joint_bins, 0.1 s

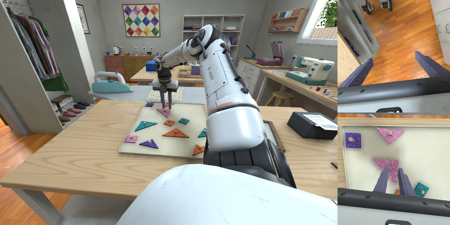R joints -30 125 -19 58 -42 63 47, 379 -735 51, 2 -19 -98, -99 -14 1, 27. L joints 147 8 -140 44 151 -111 21, 492 182 362, 0 0 -100, 0 100 0, 128. Torso joints 401. Base. Head -68 30. Camera 104 -84 418, 32 -80 -50, -93 -37 0

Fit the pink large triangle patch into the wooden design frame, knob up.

124 128 132 126 128 128 125 54 128 128 128 128 128 128 128 255 128 128 128 128 128 128
